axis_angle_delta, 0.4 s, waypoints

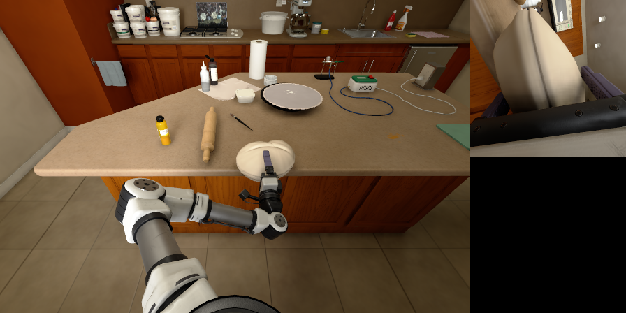R 780 -107 965, 99 2 13, -13 0 99, 110. Base. Head 0 42. Camera 253 0 1479, 74 0 -67, 0 -100 0

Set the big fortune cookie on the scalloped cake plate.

position: 0.3 0.0 -0.2; rotation: 0.08 1.00 -0.03 0.9; gripper: 10.7
base: 0.0 0.0 0.0
